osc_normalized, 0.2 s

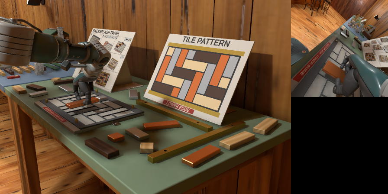R 516 -163 891, 0 2 -100, -12 99 2, 19, tips 17 23 107, 17 69 108, 6 45 62, -10 43 56, -22 42 50. Base. Camera 197 -1197 1232, 47 83 -29, 87 -50 -2

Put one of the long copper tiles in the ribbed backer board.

[-0.004, 0.000, -0.013, 0.000, 0.000, 0.000, 0.91, 0.000, 0.000, 0.000, 0.000, 0.000, 0.000, 0.000, 0.000, 0.000, 0.000, 0.000, 0.000, 0.000, 0.000, 0.000, 0.000, 0.000, 0.000]
